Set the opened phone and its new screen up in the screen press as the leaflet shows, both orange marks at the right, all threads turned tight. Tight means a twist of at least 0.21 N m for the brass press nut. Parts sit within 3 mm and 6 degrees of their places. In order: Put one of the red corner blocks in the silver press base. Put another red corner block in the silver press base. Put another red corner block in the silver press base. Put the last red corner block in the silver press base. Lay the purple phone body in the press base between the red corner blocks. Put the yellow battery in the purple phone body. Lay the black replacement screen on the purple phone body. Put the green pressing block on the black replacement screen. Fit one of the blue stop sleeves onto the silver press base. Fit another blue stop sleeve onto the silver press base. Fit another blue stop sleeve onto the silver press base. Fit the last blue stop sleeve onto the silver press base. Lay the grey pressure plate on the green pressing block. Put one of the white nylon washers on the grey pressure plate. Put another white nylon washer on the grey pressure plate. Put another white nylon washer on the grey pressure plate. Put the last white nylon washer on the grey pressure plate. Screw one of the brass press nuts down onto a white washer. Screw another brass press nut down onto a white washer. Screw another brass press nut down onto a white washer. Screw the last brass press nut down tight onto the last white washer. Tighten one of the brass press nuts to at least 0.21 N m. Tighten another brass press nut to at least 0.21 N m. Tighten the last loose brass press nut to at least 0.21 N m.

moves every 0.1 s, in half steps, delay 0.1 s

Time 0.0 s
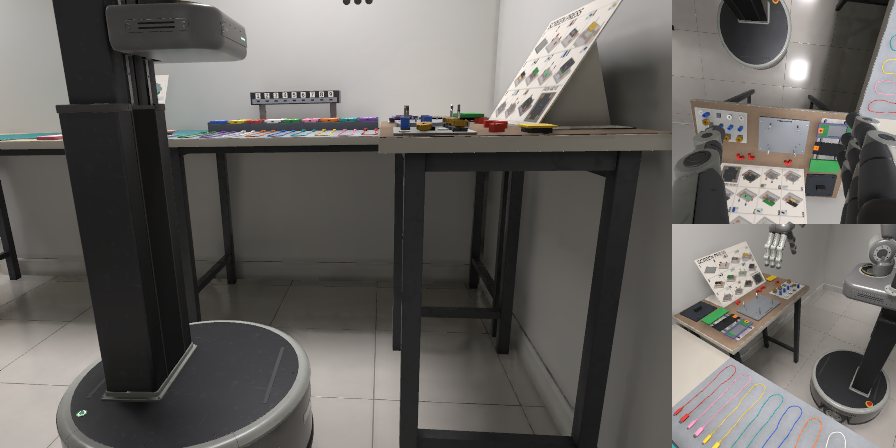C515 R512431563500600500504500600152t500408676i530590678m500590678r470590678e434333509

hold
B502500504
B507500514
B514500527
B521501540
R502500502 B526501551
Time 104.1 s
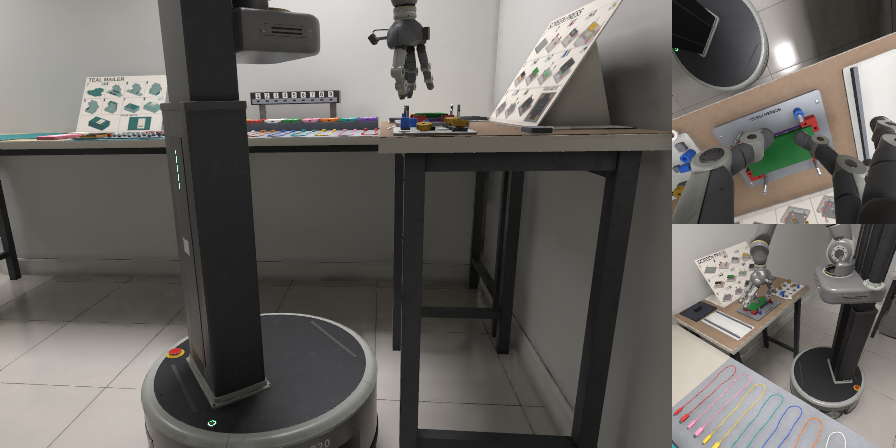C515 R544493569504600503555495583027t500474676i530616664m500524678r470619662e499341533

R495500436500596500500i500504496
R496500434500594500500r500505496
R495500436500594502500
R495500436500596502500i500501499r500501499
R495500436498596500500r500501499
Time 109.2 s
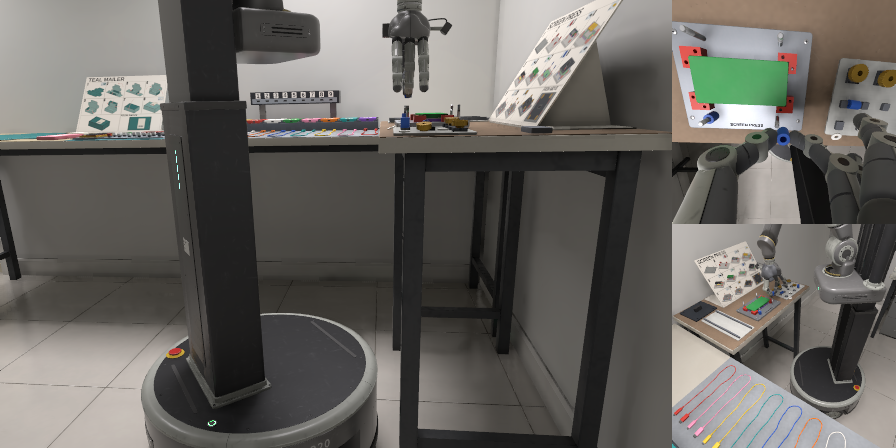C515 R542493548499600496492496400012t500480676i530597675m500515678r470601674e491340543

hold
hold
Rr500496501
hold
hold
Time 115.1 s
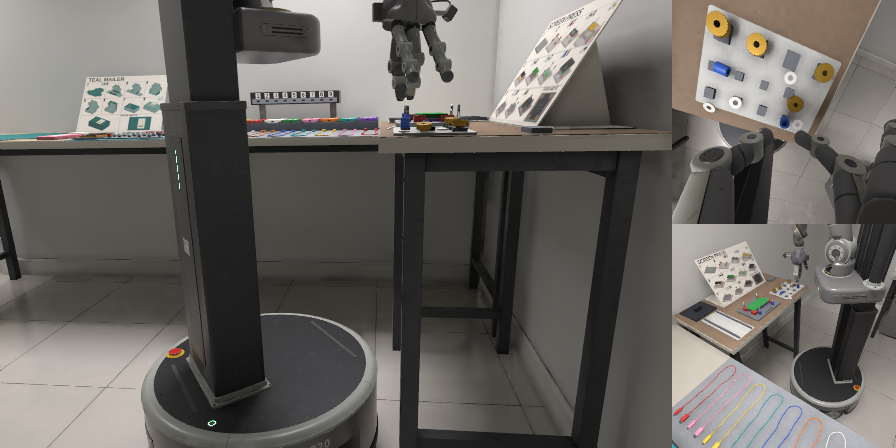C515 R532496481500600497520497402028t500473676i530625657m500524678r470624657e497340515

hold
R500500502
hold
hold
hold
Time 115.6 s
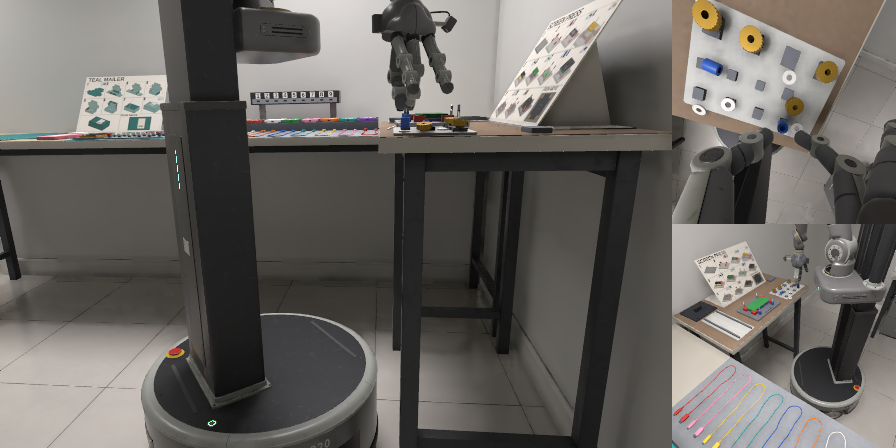C515 R532500481501600496520496402028t500473676i530625657m500524678r470624657e500341513

hold
R500516500
R500532500
R500536498
R500532498
R500518500
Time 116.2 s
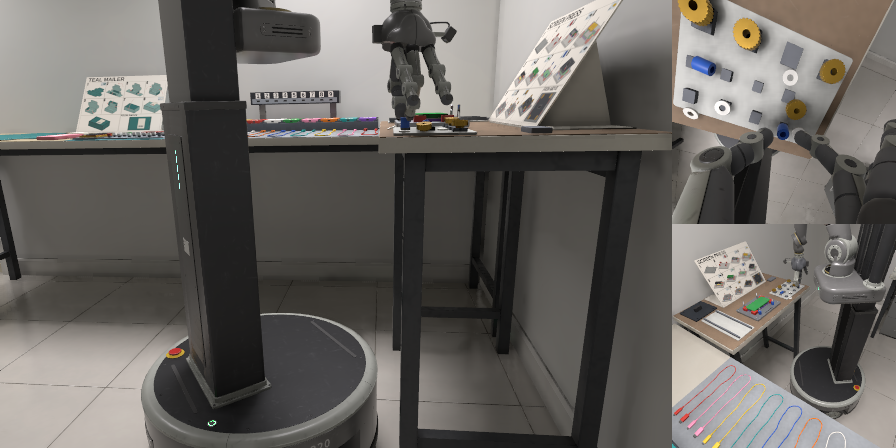C515 R532505481501600496520496402028t500473676i530625657m500524678r470624657e505344510

hold
hold
hold
Rt500504500m500495500
Rt500505500m500494500
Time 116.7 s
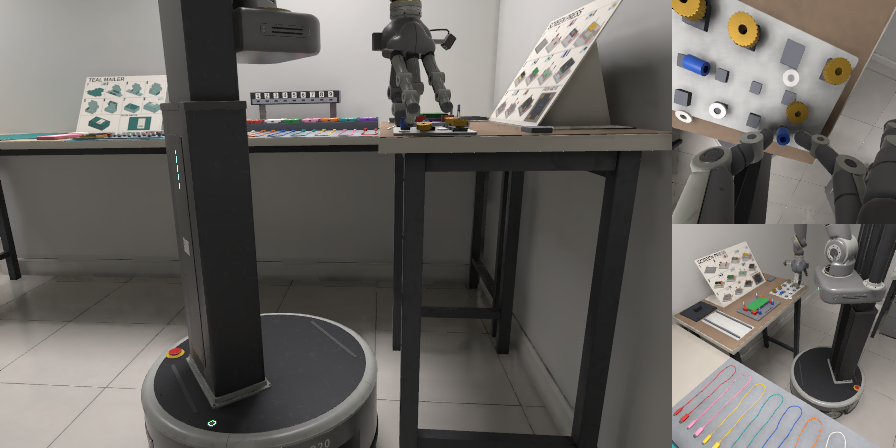C515 R532508481501600496520496402028t500473676i530625657m500524678r470624657e507346509

Rm500494500
Rt500505500m500494500
Rt500505500m500494500
Rt500505500m500494500
Rt500501499m500496498
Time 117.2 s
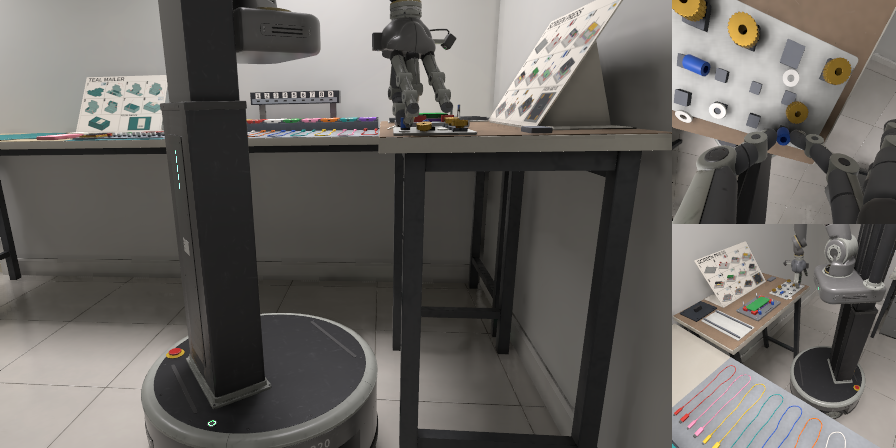C515 R532508481501600496520496402014t500480676i530625657m500517679r470624657e507346509

Rt500504498i500497503m500492496r500498502
Rt500507497i500493506m500488494r500493506
Ri500493506r500492507
R500496500502498500500t500508497i500492506r500492507
R500482504i500492506m500489496r500492506
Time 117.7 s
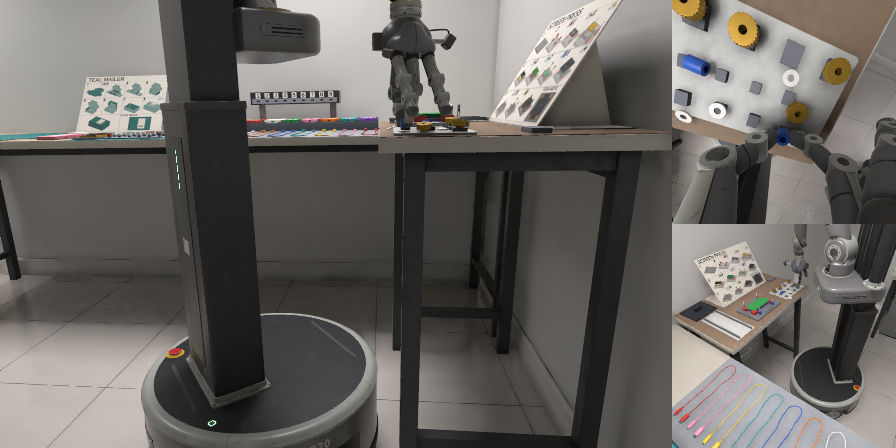C515 R532508481501600497520496402012t500480676i530618663m500515678r470618663e507346509

R505466512500492500500i500492506r500492506
R520460541498468500500i500492505r500493505
R534466574500442500500i500492505
R545478595500426502500
R550486603500418502500i500493504
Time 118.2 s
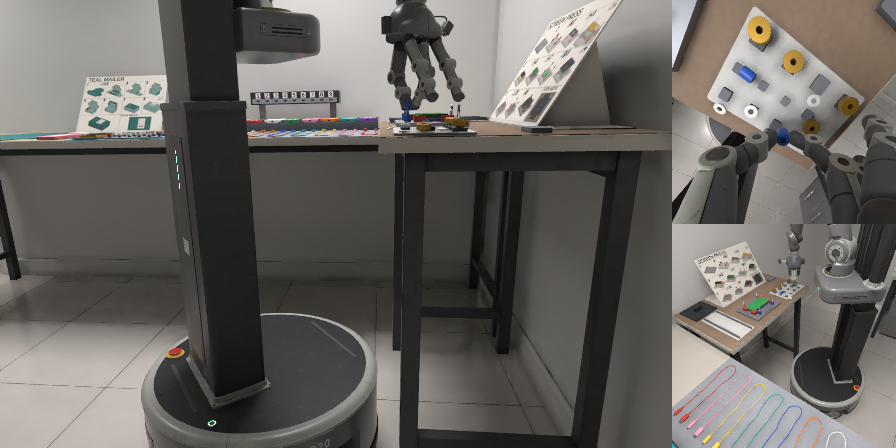C515 R537499493502600497550497414012t500480675i530606671m500515678r470608670e500341516

R552488609500416500500
R550488609502416500500
R550490607502418500500i500497501
R552490605502418500500
R552490607502416500500i500497501
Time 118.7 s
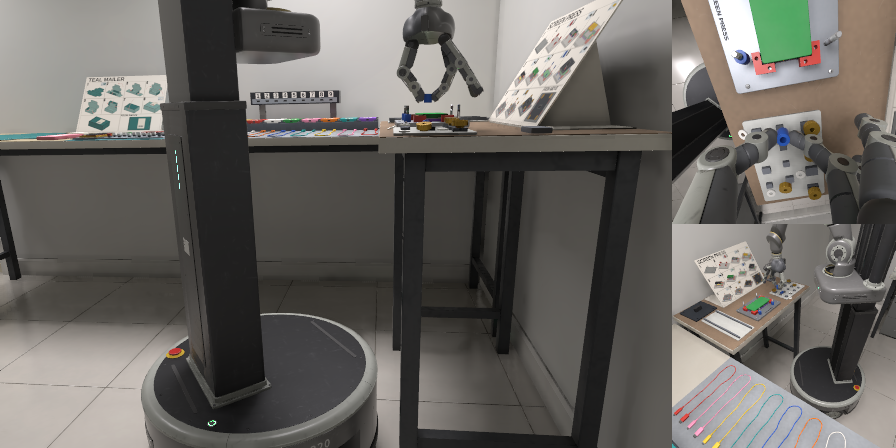C515 R552496523503600499597497477012t500480675i530599675m500515678r470608670e500341526

R552488607502416500500i500496502e522512509
R550488607502416500500e528514510
R552490605502418498500e531518512
R552490607502418498500
R550490605500418500500
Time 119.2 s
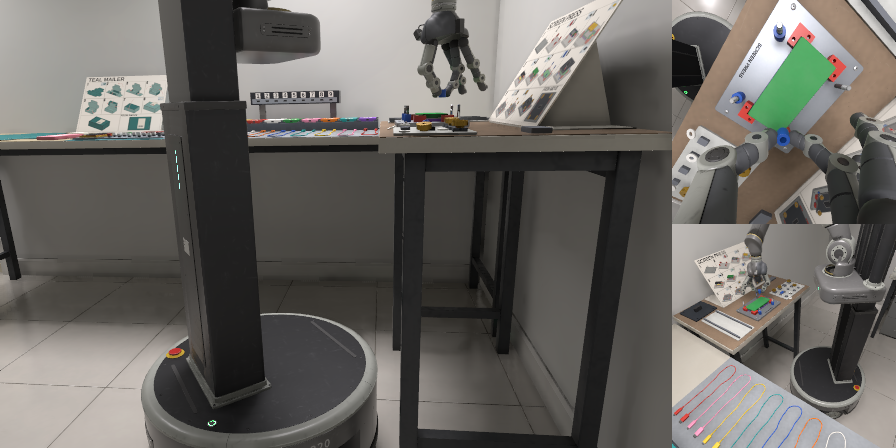C515 R566493553503600501583497556012t500480675i530595677m500515678r470608670e507345530

R549494599500422500500
R543500590502430500500
R529514560502454500500
R514524529502476498500
R505518510
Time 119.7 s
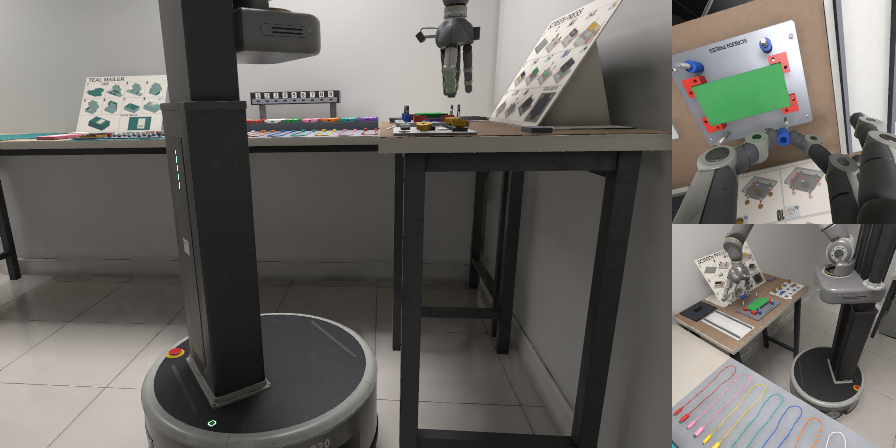C515 R577494575500600502536498593012t500480675i530595677m500515678r470608670e518353535

hold
hold
hold
hold
R500500500
hold
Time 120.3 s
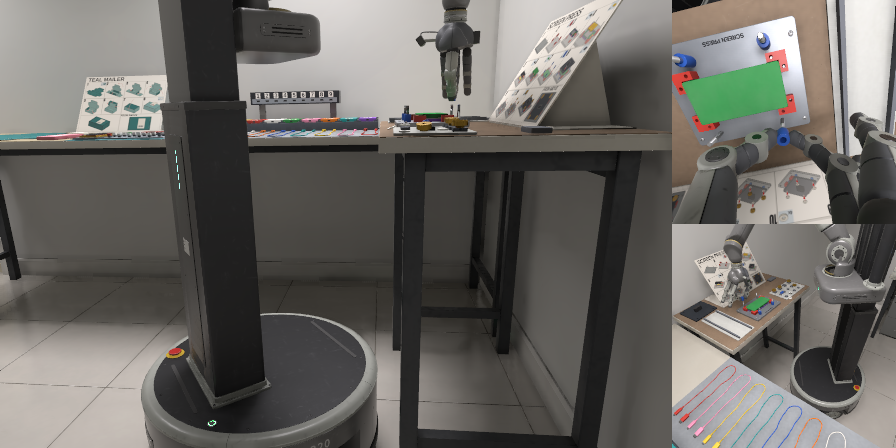C515 R577495576501600503534496594012t500480675i530595677m500515678r470608670e520354536

hold
R500502500
R498506500502500500500
R498508500504500500500
R498510500
R500510500
R500510500
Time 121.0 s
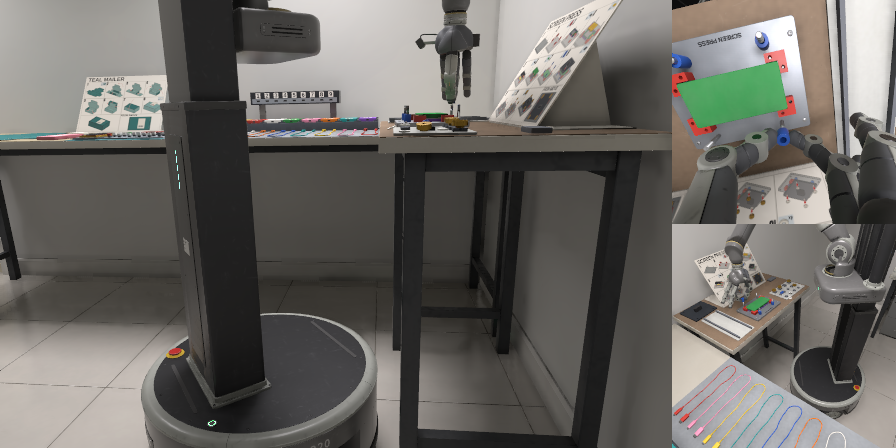C515 R577497576501600505534495594012t500480675i530595677m500515678r470608670e521355535

R500510500
R500510500
R500510500
R500510500
R500510500
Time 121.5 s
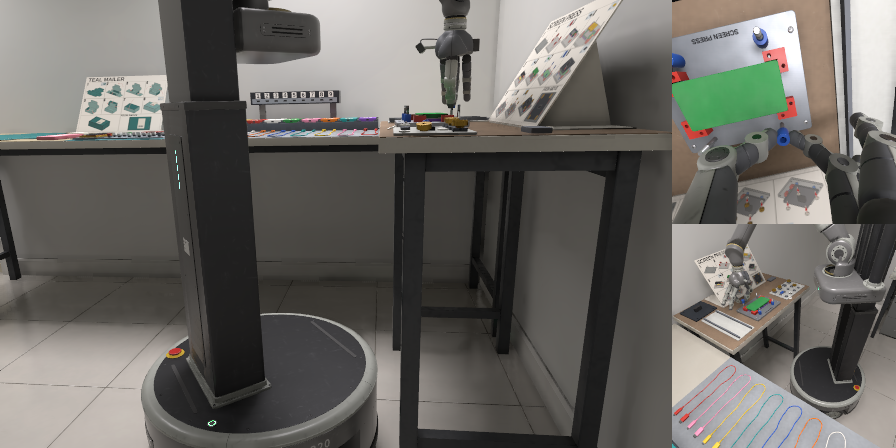C515 R577500576501600505534495594012t500480675i530595677m500515678r470608670e522357535

R500510500
R500510500
R500510500
R500510500
R500510500
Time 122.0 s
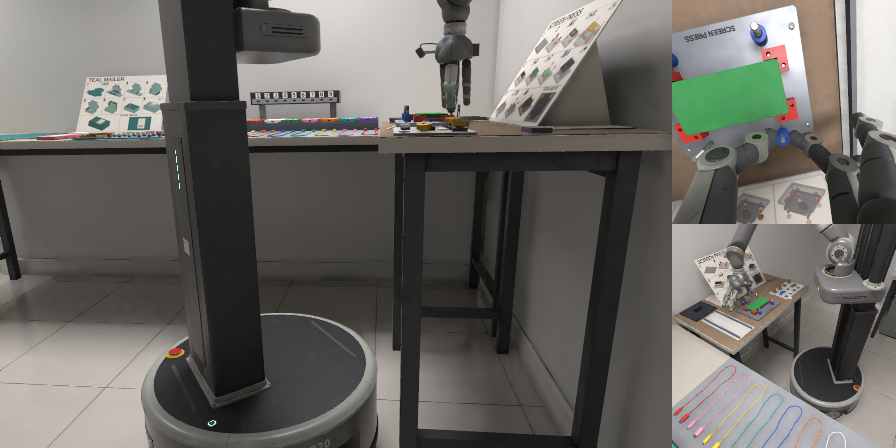C515 R577503576501600505534495594012t500480675i530595677m500515678r470608670e524358536

R500508500
R500510498
R500510498
R498510500
R500510500
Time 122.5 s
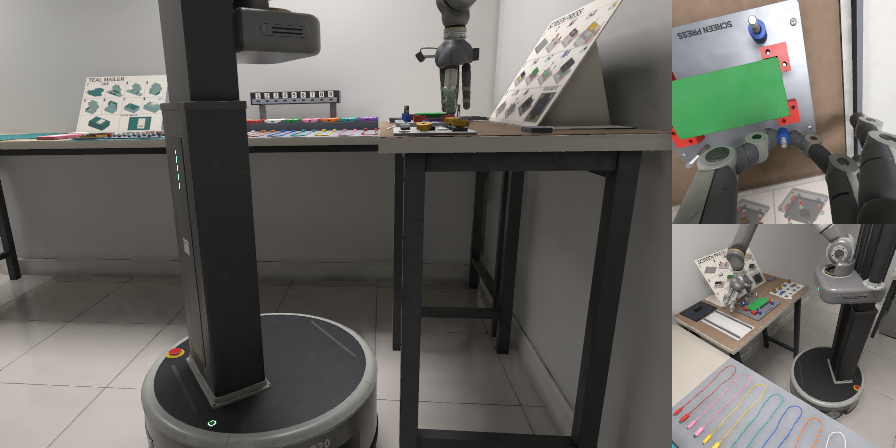C515 R577506576501600505534495594012t500480675i530595677m500515678r470608670e525360537

R500510500
R500508500
hold
hold
R500500500t500506498m500492497
R500498500t500502499m500497499
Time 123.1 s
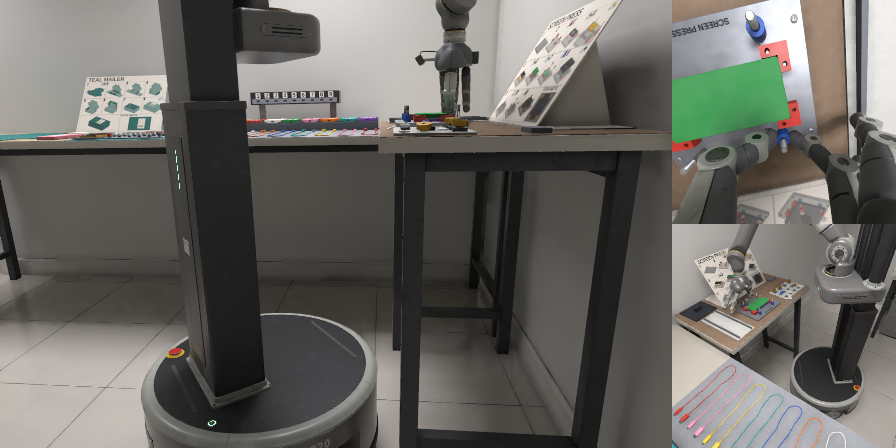C515 R577508576501600505534495594012t500480675i530595677m500515678r470608670e526361537

R500496500t500499500m500501500
R500494500t500498500m500502500
R500482500t500496500m500503500
R500470500t500495500m500504500
R500466500t500494500i500515492m500506500r500508494
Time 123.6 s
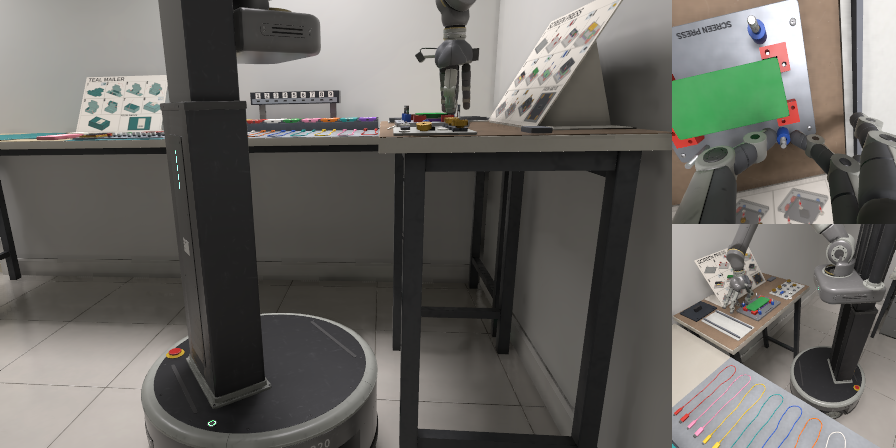C515 R577505576501600505534495594018t500477675i530595677m500519678r470608670e525360537

R500470500t500497500i500522487m500505500r500512491
R500482500i500522486r500513490
Ri500514490r500509493
Ri500509492r500506495
Ri500506495
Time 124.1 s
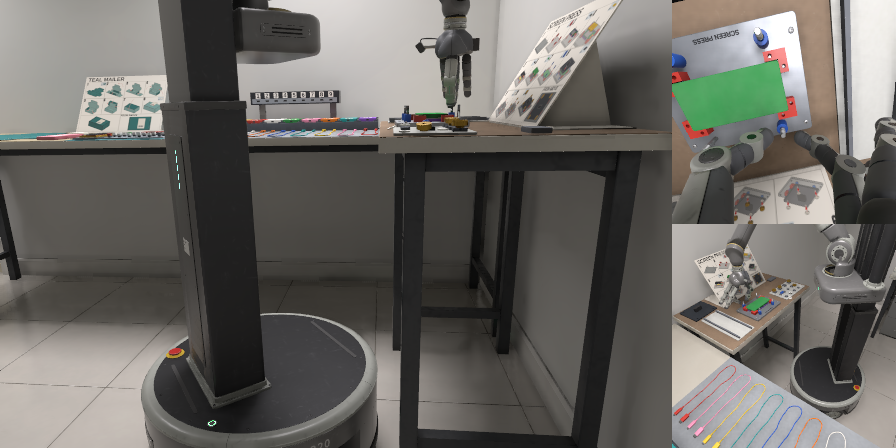C515 R577500576501600505534495594027t500474675i530619662m500524678r470621660e522356535

Rt500499501m500501500
Rt500490504m500510503
Rt500469507m500531505r500501499
Rt500449504m500552503
Rt500445497m500552497
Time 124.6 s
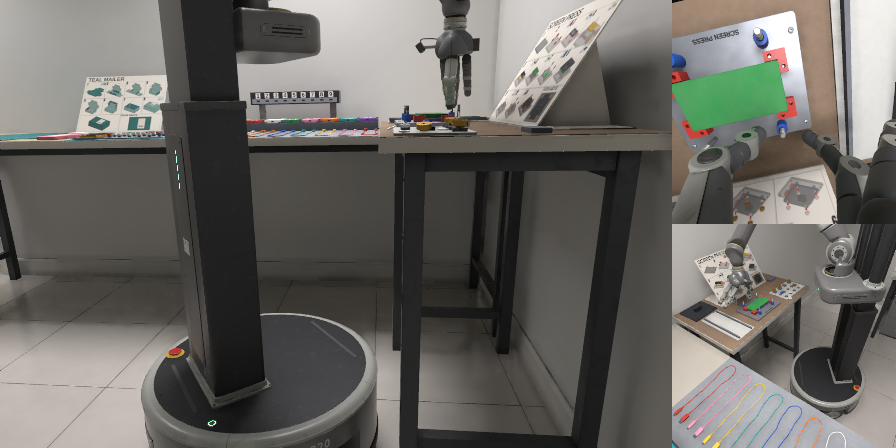C515 R577500576501600505534495594064t500456681i530624657m500544683r470624658e522356535

Rt500462494i500500499m500537494
hold
Rt500489496i500501499
Rt500493497i500503497
R500498498t500501499m500496500
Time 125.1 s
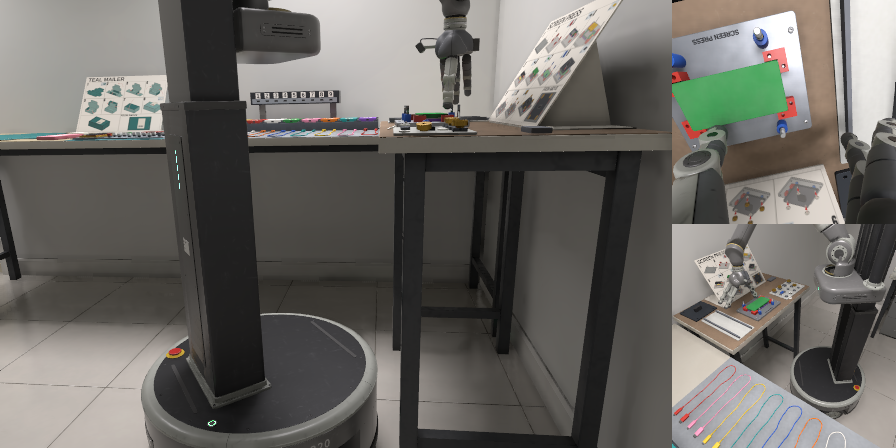C515 R577500576501600505534495594152t500409677i530621660m500590678r470625657e522356535

R499500490500504498500t500511500m500488500
R495500480498512498500t500511500
R494500468498522496500t500510499m500490499
R493500454498530496500t500508499m500490499
R489502437496538496500t500507499m500489499
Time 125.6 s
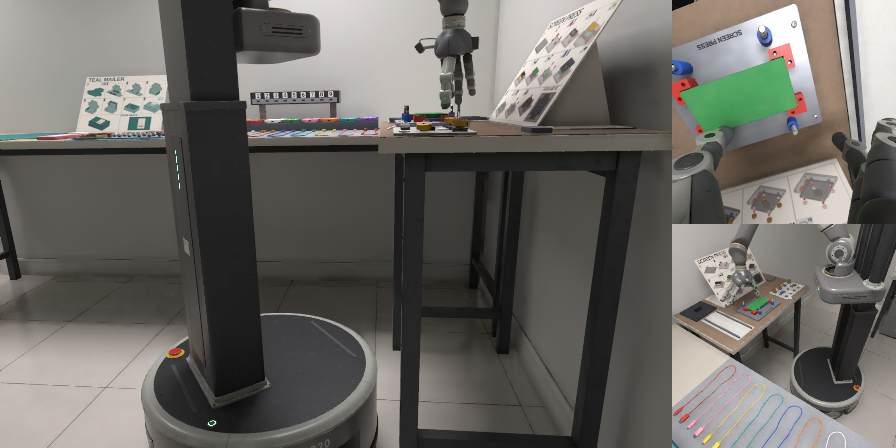C515 R576500570504600504546495589131t500421676i530620661m500576678r470625657e520355535

R490502427494544496500t500506500m500488500
R486502425492546496500t500507500m500488500
R484500427492548496500t500507500m500487501
R480500427492548496500t500508499m500488500
R476502427492548496500t500509500m500488500
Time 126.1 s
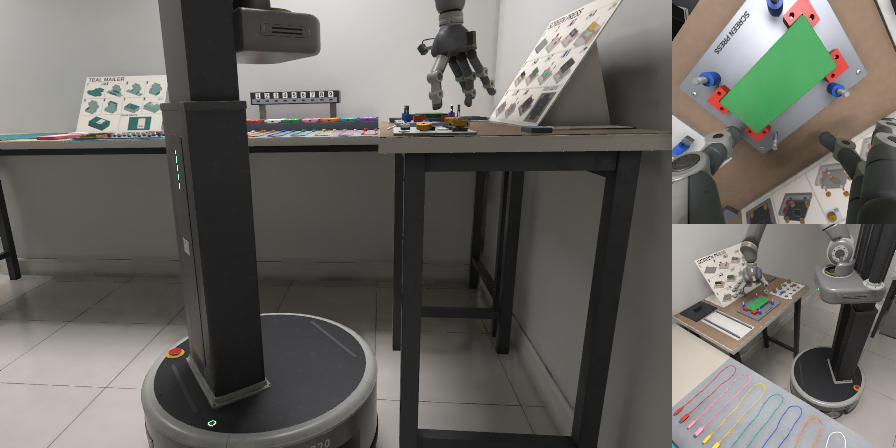C515 R572500550508600496579496561103t500431676i530620661m500557678r470625657e514350536

R472502428490550497500t500509500m500488495
R470502432490548499500t500509500m500488490
R466502434490548499500t500510500m500487483
R461502436490548499500t500510500m500489487
R457502440492548502500t500510499m500490492
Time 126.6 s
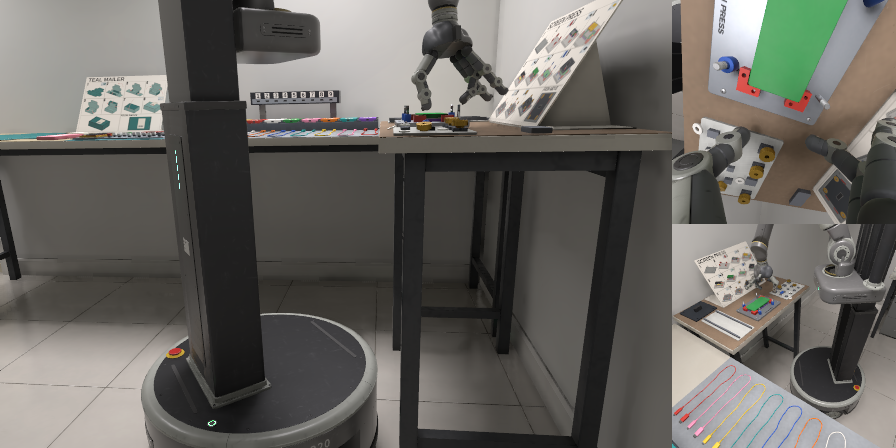C515 R564501530505599484598497518069t500443676i530620661m500536664r470625657e509348539

R455502441492546502500t500511493m500490498
R457504444492544502500t500512488m500494500
R459506448492542504500t500512484m500495500
R462508454492536504500t500512488m500497500
R470510462494530504500t500509493
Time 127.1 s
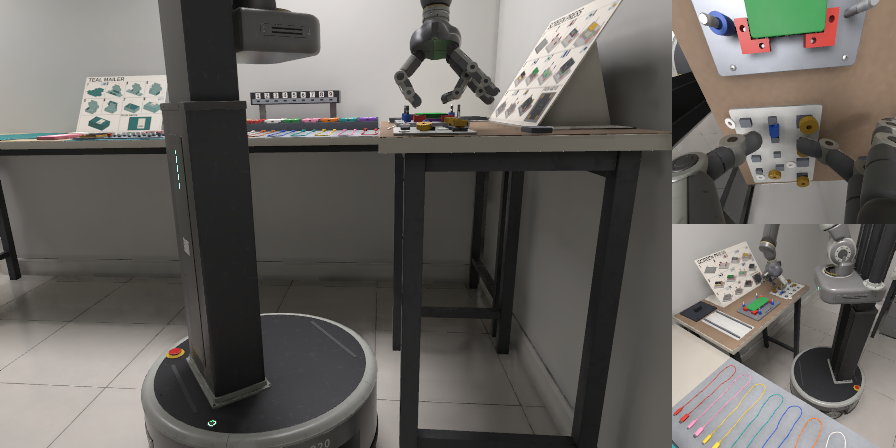C515 R551502515495597477597499475039t500462662i530620661m500525660r470625657e508347541

R481514477496518502500t500507498
R493518490498508502500t500505500
R498512498t500505501
Rt500503500m500498499
Rt500504499i500502498m500495498r500497503
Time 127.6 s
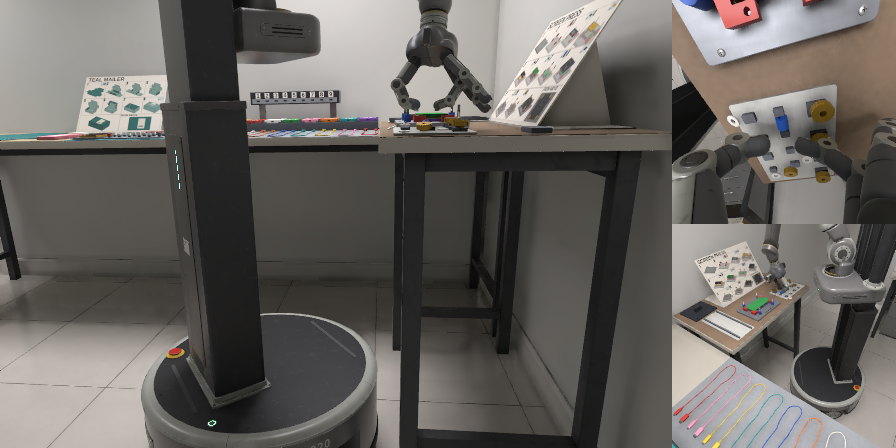C515 R548505510491597476593500463028t500472658i530620661m500523660r470625657e512350542

Rt500500499i500504496m500499499r500499500
Rt500502499i500503497m500497499r500499501
Rt500501500i500505496m500503501r500502498
hold
hold
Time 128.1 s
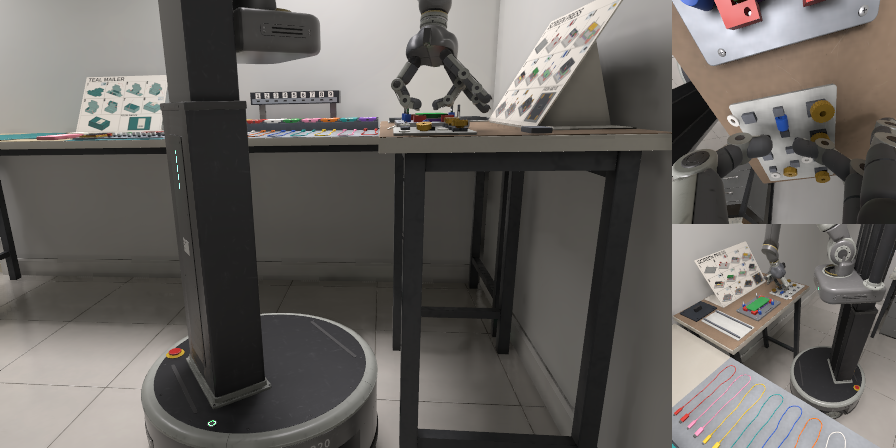C515 R548505510491597476593499463024t500474657i530620661m500521659r470624658e512350542

Ri500504496r500503497
hold
Ri500503497r500504496
Ri500505496
hold
Ri500503497
Rr500503497
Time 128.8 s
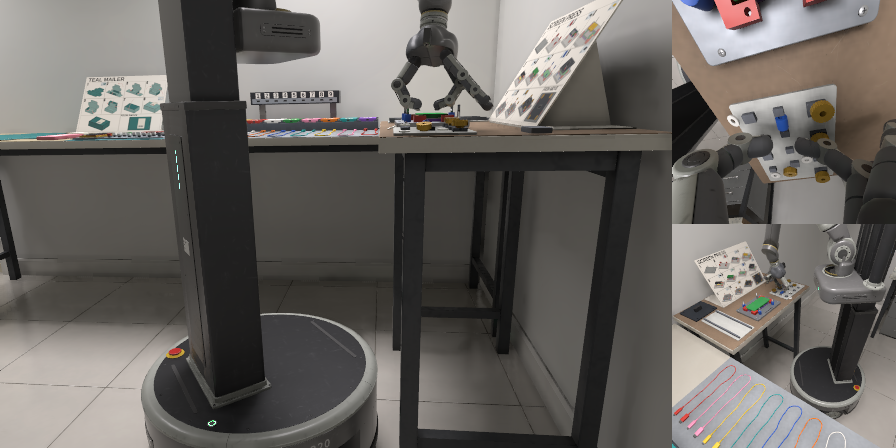C515 R548505510491597476593499463025t500475657i530625657m500523660r470622659e512350542

hold
Rr500504496
hold
Rr500503497
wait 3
Rr500503497
hold
hold
Rr500503497
hold
Rr500503497
Rr500506494
hold
R500502500
R500514500500498500500
R500528498
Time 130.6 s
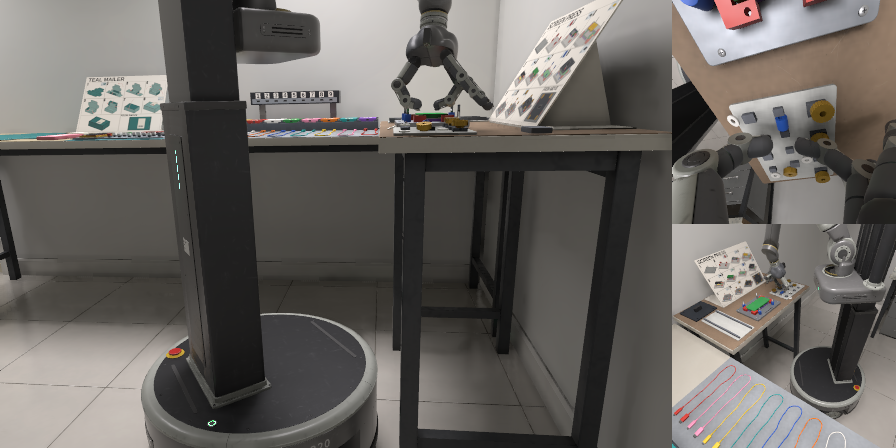C515 R548505510491597476593499463025t500475657i530625656m500523660r470619662e512350542

R500532498500498498500
R498530500
R498528500
R500524500
R500514500
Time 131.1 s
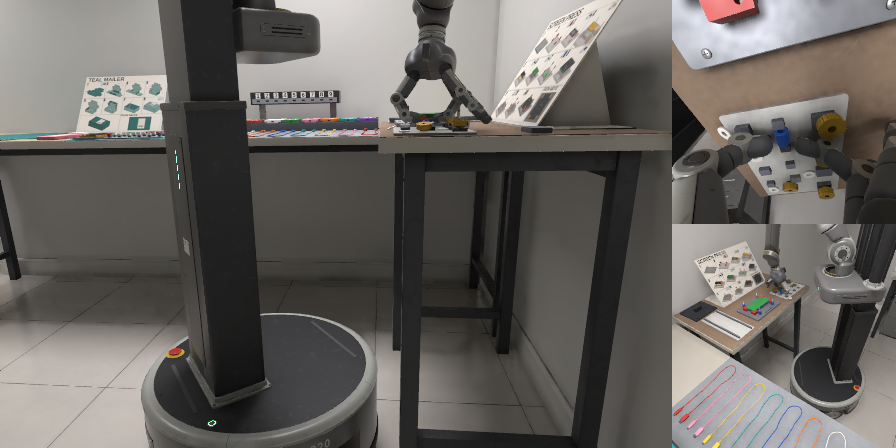C515 R548513510492597475594499465025t500475657i530625656m500523660r470619662e519355543

hold
Rt500499502
hold
hold
Rt500499503
